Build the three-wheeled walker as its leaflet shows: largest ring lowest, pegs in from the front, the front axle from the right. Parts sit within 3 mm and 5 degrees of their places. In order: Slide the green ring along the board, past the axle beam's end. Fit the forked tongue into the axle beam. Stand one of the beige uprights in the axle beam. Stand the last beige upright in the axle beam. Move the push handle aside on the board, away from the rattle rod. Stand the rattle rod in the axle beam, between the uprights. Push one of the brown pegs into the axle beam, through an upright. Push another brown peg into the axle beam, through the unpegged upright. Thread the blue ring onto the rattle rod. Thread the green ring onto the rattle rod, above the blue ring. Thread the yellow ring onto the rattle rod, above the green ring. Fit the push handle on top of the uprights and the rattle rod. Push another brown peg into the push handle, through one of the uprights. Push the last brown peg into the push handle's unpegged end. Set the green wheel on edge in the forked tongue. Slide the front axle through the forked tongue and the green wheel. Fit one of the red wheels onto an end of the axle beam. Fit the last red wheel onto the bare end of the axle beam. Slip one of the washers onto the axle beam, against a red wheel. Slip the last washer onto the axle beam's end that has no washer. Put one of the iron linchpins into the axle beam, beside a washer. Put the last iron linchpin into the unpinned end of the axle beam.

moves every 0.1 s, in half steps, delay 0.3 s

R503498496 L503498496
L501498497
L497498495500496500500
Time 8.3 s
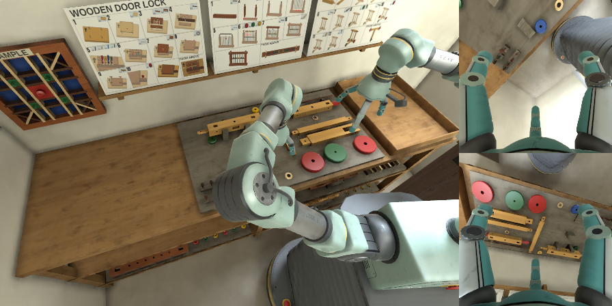C556 R615647388500600500400500495142t500418647i571541647m429541647e680602365 L536659354500600500600500505142t500582647i571459647m429459647e511595288

L491496491502492499500
L482496487502486499500
L475498482502480499500
L465502476504472498500e479528473
L458506472504466498500e471538466
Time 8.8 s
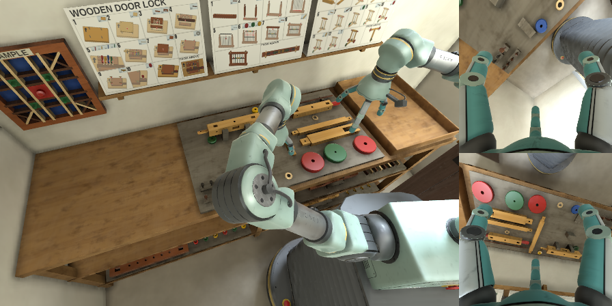C556 R615647388500600500400500495142t500418647i571541647m429541647e680602365 L534659354501600500600499508142t500582647i571459647m429459647e510595287

L453510466503460496500e466548461
L449514464502454495500e465554460
L451520463501450493500e464562458
R504498498 L451528463500448491500e463572461
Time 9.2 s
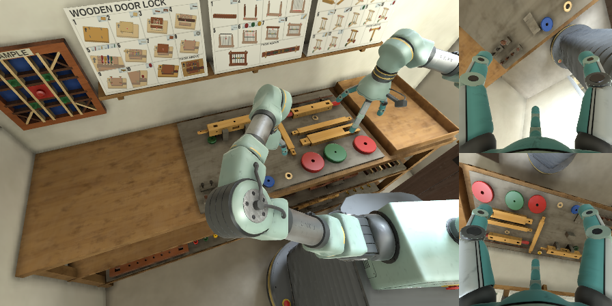C556 R615647388500600500400500495142t500418647i571541647m429541647e680602365 L528660350502600502597498525142t500582647i571459647m429459647e506601281

L456534464499446489500e462580466
L461542469499446489500e463588472
L468548474496446488500e464592483
L477554483493446488500e465596494
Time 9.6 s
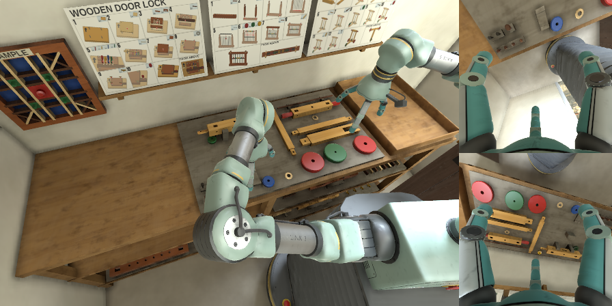C556 R615647388500600500400500495142t500418647i571541647m429541647e680603365 L520665344506600504586493551142t500582647i571459647m429459647e500612273

L486556491492448489500e466600509
L496556500492448489500e470600520
L506554511490452489500e473598535
L515550519488454490500e477594546
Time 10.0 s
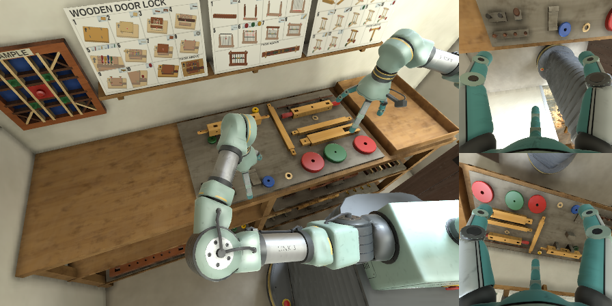C556 R615647388500600500400500495142t500418647i571541647m429541647e680603365 L515673341512599504566488574142t500582647i571459647m429459647e495627270

L524544528487458493500e481586562
L529536534487460498500e485576569
L535528540489464501500
L538520546488466504500
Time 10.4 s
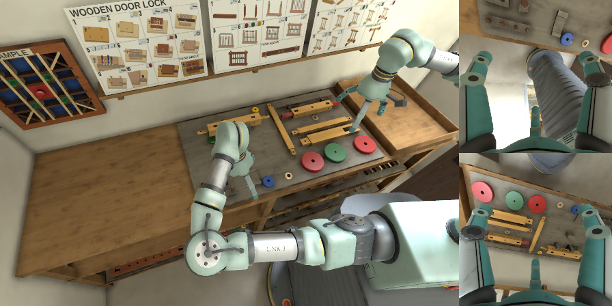C556 R615647388500600500400500495142t500418647i571541647m429541647e680602365 L516682344517598503543490590142t500582647i571459647m429459647e491642276

Re496502500 L539512547490468507500e501540588
L540504547493470508500e505530586
Re496502500 L538496546495472512500e509512581
L539488543496474514500e512506582
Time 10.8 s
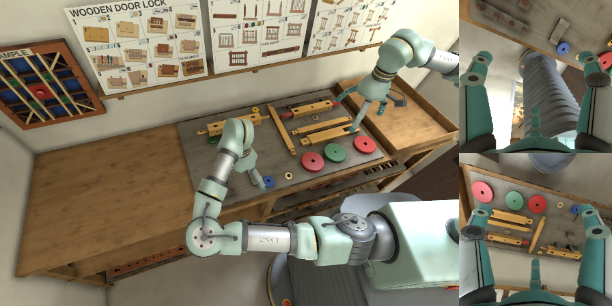C556 R615647388500600500400500495142t500418647i571541647m429541647e680602365 L521686351516599500525496597142t500582647i571459647m429459647e490651288

Re494504501 L535484540496476514500e512496575
L533482537499476514500e515490567
L528480532500478513500e514484556
L523480526502482512500
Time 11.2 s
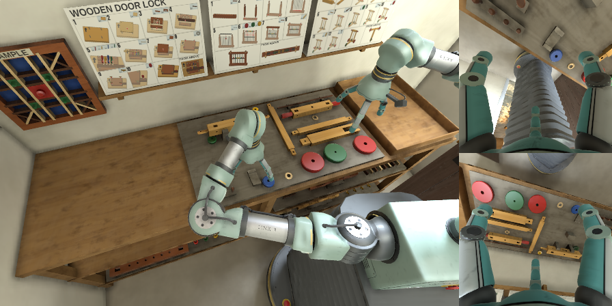C556 R615647388500600500400500495142t500418647i571541647m429541647e680602365 L527686358510599499510500600142t500582647i571459647m429459647e491653301

L520480521501486511500
L517484516500488509500
L513486511501492506500
L508490507502494504500
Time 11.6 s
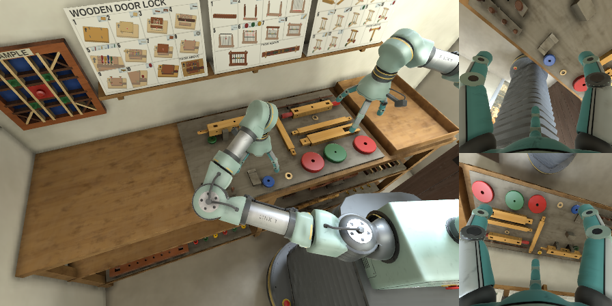C556 R615647388500600500400500495142t500418647i571541647m429541647e680602365 L530683363503600500499501600142t500582647i571459647m429459647e493650309

hold
L504496498
hold
hold
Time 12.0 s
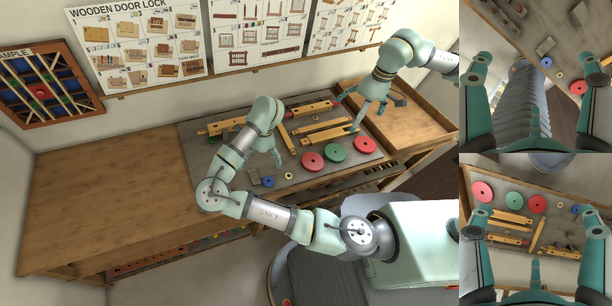C556 R615647388500600500400500495142t500418647i571541647m429541647e680603365 L532682365500600500495500600142t500582647i571459647m429459647e494649312

hold
hold
hold
L503496496
L504494495
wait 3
